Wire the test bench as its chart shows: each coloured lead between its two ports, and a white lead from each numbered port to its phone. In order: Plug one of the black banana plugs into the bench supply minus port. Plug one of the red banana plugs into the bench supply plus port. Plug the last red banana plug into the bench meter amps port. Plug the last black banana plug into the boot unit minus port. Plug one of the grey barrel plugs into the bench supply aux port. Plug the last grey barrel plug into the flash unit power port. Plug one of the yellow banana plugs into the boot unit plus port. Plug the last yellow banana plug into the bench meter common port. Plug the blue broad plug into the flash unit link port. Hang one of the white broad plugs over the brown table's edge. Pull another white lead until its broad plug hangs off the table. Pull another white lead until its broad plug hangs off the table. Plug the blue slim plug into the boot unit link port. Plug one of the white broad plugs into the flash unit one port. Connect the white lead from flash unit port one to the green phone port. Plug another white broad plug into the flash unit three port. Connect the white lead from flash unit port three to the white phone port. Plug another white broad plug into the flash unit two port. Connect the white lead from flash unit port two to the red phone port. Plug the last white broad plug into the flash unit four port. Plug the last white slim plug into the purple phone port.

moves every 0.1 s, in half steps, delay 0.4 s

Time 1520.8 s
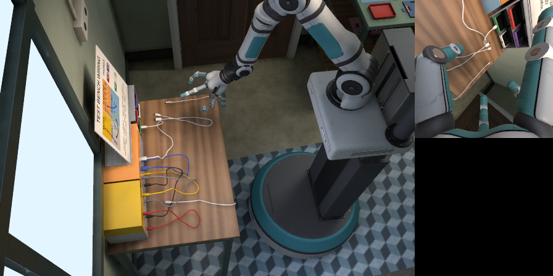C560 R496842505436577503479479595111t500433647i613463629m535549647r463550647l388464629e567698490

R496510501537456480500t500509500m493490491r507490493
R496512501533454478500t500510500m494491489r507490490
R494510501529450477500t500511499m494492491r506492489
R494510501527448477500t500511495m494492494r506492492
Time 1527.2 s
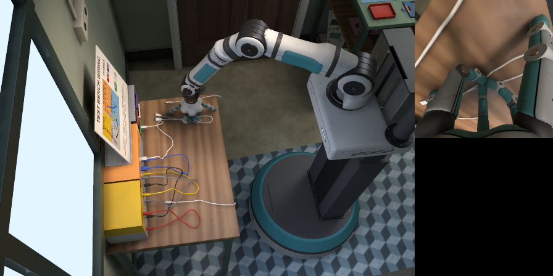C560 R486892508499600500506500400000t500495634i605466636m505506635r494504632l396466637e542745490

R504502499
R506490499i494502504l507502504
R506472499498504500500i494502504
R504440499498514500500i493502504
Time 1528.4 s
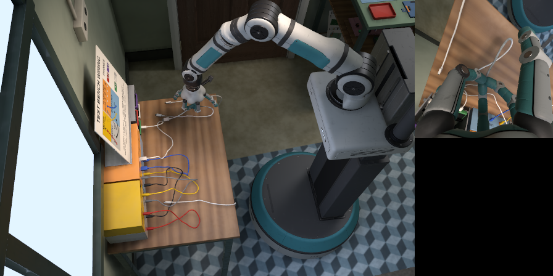C560 R490864507499600500462500407000t500495634i591471644m505506635r494504632l409470645e549720488

R544466489500602498500
R544476489500602498500
R545486492500600500500
R547496492500600500500
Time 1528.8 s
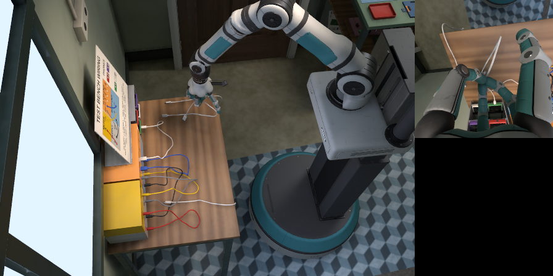C560 R497852505499600500414499450000t500495634i589471645m506506636r494504632l411471645e555709486

R547502492500602500500
R545508492500602500500
R547516492498600500500
R543532491500594500500
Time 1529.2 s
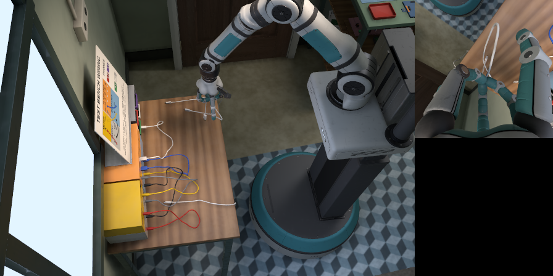C560 R507848503500600501403500524000t500495634i589471645m506506636r494504632l411471645e560702484

R535548492500586500500
R519568494500562500500
R502582498500538500500m488487487
R494586497500520500500
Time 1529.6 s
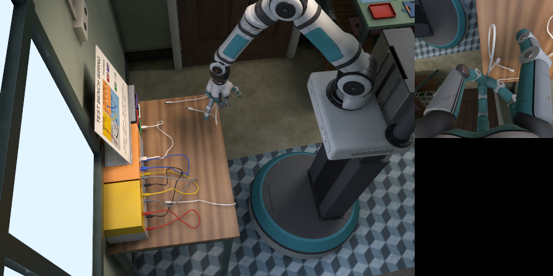C560 R518853501500600500453500588000t500495634i589471645m506505636r494504632l411471645e562700485

R490582499500512500500
R488574499
R486568498500504502500
R488560499
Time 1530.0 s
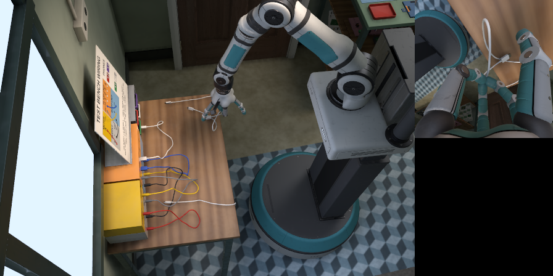C560 R519867500501600500485500599000t500495634i589471645m506505636r494504632l411471645e556708487

R490550499
R492534499
R496522500
R498510500
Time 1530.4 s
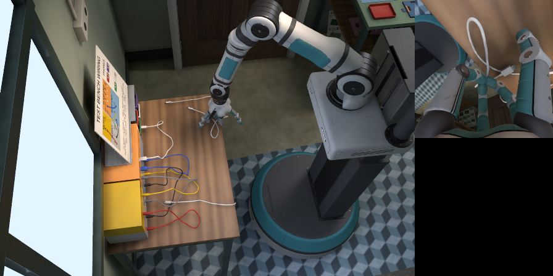C560 R516885500501600500489500599000t500495634i589471645m506505636r494504632l411471645e547726489

hold
hold
hold
hold
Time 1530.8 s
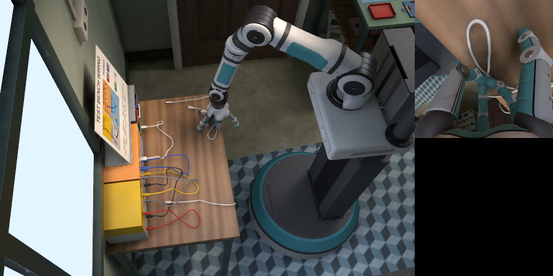C560 R515890500499600499489500599000t500495634i590471644m506505636r494504632l411471645e545731490

hold
R502490500
R500472500
R492440503
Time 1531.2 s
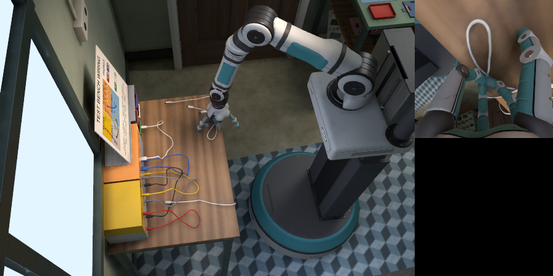C560 R514890500498600499489500599000t500495634i589470644m506505636r494504632l411471645e545731490

R487410504
R481392508
R479386509
R475384509500500500500
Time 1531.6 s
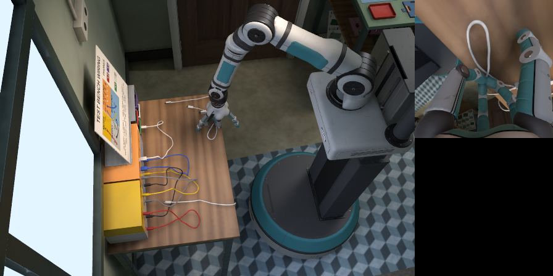C560 R513884500500600500489500599000t500495634i589471645m506505636r494504632l411471645e547726489

R471386508502500502500
R465388510501500504500
R462388511501500504500
R458390513501500506500
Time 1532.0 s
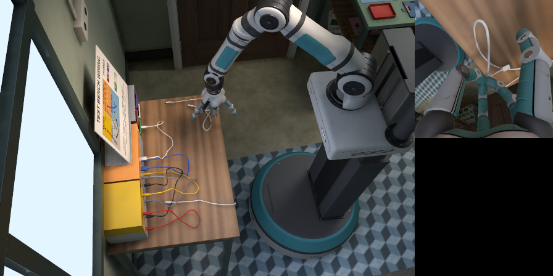C560 R508860502500600500489500599000t500495634i589471645m506505636r494504632l411471645e556708486

R456390513503500508500
R456390513503500508500
R454392512503500508500
R448398514503500508500
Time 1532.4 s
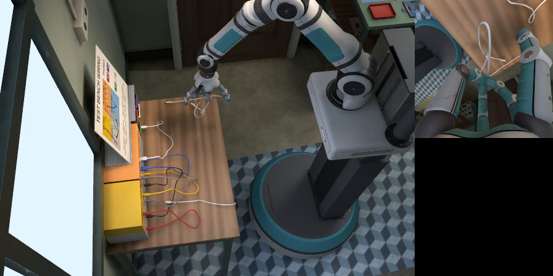C560 R501839504496600502489498599000t500495634i589471645m506505636r494504632l411471645e563698483

R442404513501500508500
R438418512501500508500
R434434510501500506500
R428446509501500504500
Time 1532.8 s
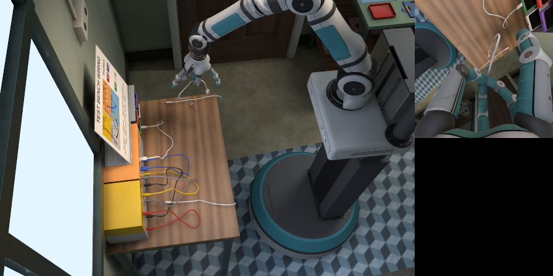C560 R490815506490599504489495599000t500495634i589471645m506505636r494504632l411471645e572690480

R424454511501500504500
R422460510501500506500
R426462509501500506500
R443470505
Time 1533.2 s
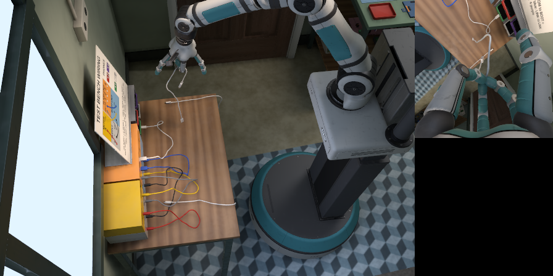C560 R476798509485599505490494599000t500495634i589471645m506505636r494504632l411471645e573689479

R463480503500500504500
R484490502
R498494502
hold
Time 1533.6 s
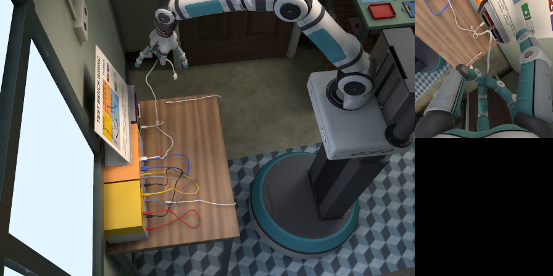C560 R459790511482598506490493599000t500495634i589471645m506505636r494504632l411471645e565696480

hold
hold
hold
hold
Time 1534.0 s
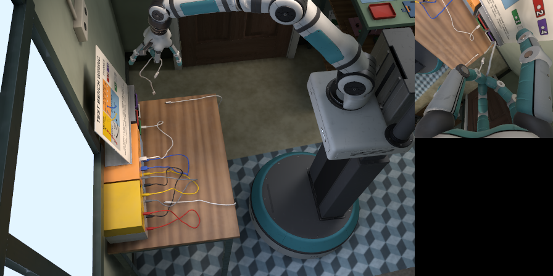C560 R455788511481598505490493599000t500495634i589471645m506505636r494504632l411471645e562699481

hold
hold
hold
hold
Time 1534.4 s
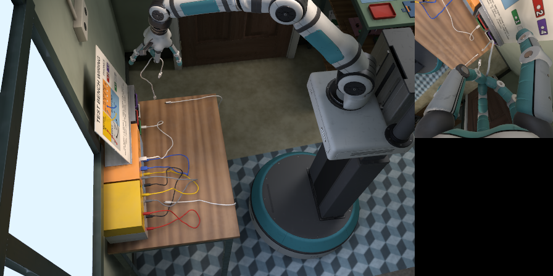C560 R455789511481598505490493599000t500495634i589471645m506505636r494504632l411471645e562699481

hold
hold
hold
hold
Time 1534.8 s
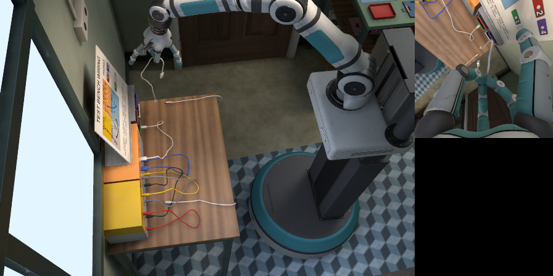C560 R455788511480598505490493599000t500495634i589471645m506505636r494504632l411471645e562699481

hold
hold
hold
hold
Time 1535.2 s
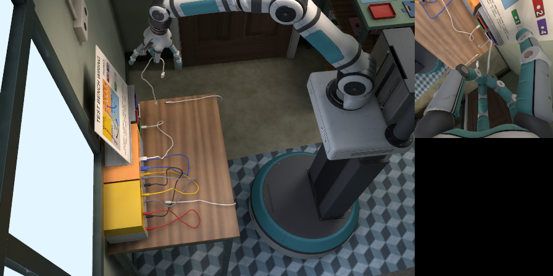C560 R455788511480598505490493599000t500495634i589471645m506505636r494504632l411471645e562699481

hold
hold
hold
hold
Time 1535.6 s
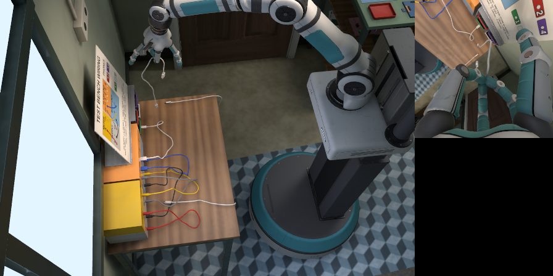C560 R455788511480598505490493599000t500495634i589471645m506505636r494504632l411471645e562699481

hold
hold
hold
hold
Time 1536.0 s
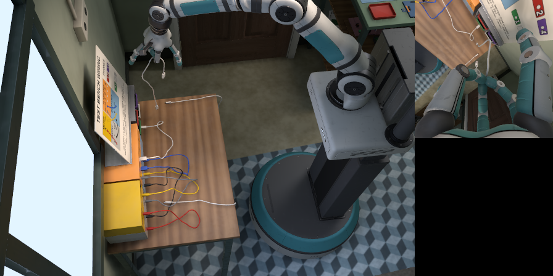C560 R455788511480598505490493599000t500495634i589471645m506505636r494504632l411471645e562699481

hold
hold
hold
hold
